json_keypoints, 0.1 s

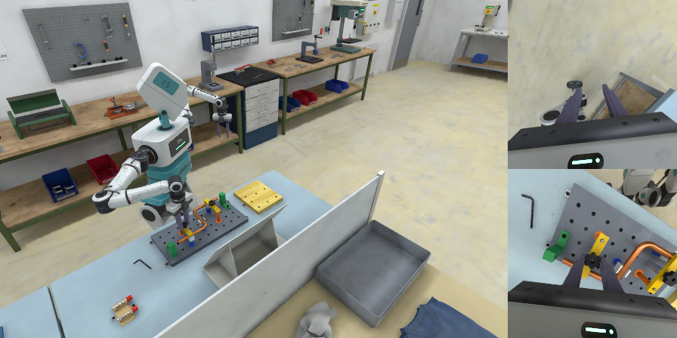R 348 -373 122, 0 0 -100, 19 98 0, 35. L 201 470 183, 0 0 -100, 98 17 0, 50. Base. Camera 1021 -1233 1147, -27 78 -56, 95 32 -2
{"right": {"points": [348.2, -373.6, 242.4, 343.0, -400.7, 122.4, 353.8, -346.3, 122.5]}, "left": {"points": [201.3, 469.9, 303.1, 236.0, 475.8, 183.2, 167.0, 463.7, 183.0]}, "base": [0.0, 0.0, 0.000]}

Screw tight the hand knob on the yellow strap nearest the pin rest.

{"right": {"points": [348.1, -373.2, 242.5, 342.0, -380.8, 122.5, 354.8, -365.4, 122.5]}, "left": {"points": [201.3, 470.0, 303.0, 235.9, 475.9, 183.1, 167.0, 463.8, 183.0]}}
